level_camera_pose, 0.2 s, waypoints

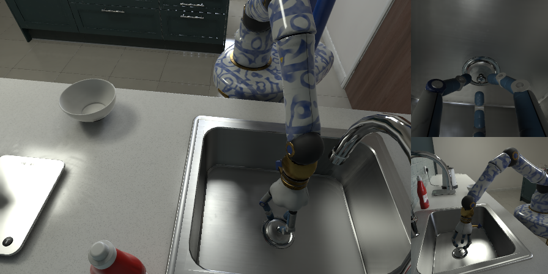R 221 660 268, 1 97 -22, 89 -11 -44, 33, tips 0 -24 147, 21 12 147, -21 12 147. Camera 1454, 2 77 64, 100 -3 0
R555665317501597478589489456033t500500500i500500500m500500500

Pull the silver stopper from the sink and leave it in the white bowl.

R556667316501597478589489456033
